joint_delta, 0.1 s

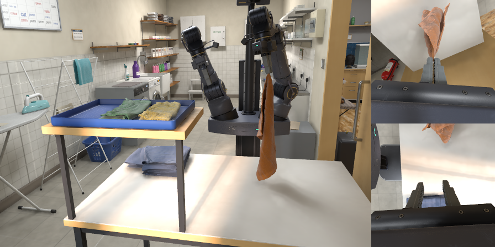R joints 4 14 15 81 -4 83 -84, 456 -177 1236, 4 35 -94, 99 8 7, 36. L joints -55 43 -50 50 -1 100 -114, 513 82 1291, 11 20 -97, -82 57 3, 2. Torso joints 589. Base. Camera 1803 14 1415, -94 -22 -27, -21 98 -3

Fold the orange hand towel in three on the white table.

R516526503485538507477500 L502486512509501493438501 B500500500
